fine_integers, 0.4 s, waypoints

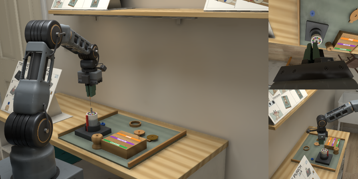R 496 148 1045, 0 0 -100, 27 -96 0, 4. Camera -500 -845 1464, 77 58 -28, 59 -80 -3
49584,14783,104501,31101,4315,57,365

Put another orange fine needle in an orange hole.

49598,14791,103962,31101,4314,59,0
